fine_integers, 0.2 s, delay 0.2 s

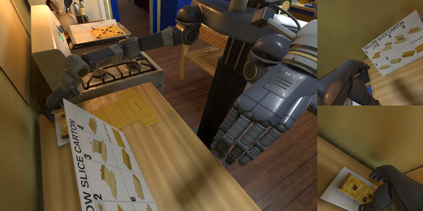R 755 -186 966, 0 0 -100, 98 -18 0, 77, tips 15 1 125, 21 92 126, 4 93 125, -12 94 122, -28 94 107. L 463 360 1244, 0 0 -100, -100 0 0, 96, tips 15 12 123, 21 -106 124, 4 -106 125, -12 -107 122, -28 -104 102. Base. Camera 702 431 1499, -42 -59 -69, -83 56 2
75510,-18585,96617,24105,20095,1,7685,1511,77,12464,2095,9250,12556,411,9273,12536,-1237,9356,12163,-2774,9416,10730,46327,36044,124360,22195,-22195,4,9600,1508,1205,12307,2107,-10567,12423,401,-10621,12530,-1250,-10688,12155,-2810,-10438,10221,0,0,0

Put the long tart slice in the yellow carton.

75846,-18549,92467,24100,20085,39,7646,1517,110,12475,2094,9215,12568,410,9312,12535,-1244,9406,12167,-2775,9449,10783,46347,36029,124361,22203,-22204,2,9600,1508,1205,12307,2107,-10567,12423,401,-10621,12530,-1250,-10688,12155,-2810,-10438,10221,7,0,0
